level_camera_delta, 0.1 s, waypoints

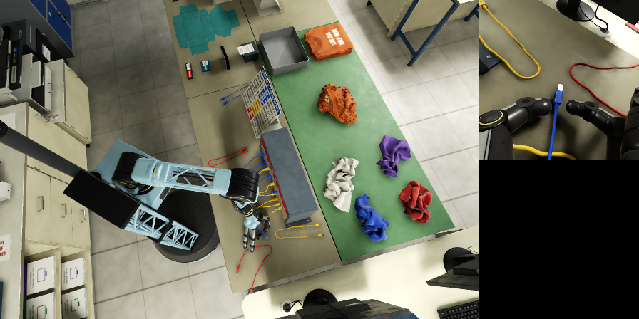R 59 1640 174, 45 70 -56, -67 -15 -73, 20, tips 0 -23 158, 30 122 159, 0 20 161, -30 125 157. Camera 1659, -5 93 37, 100 5 0

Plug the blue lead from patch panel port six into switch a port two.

R500490500t500500500i500504496m500500500r500501499
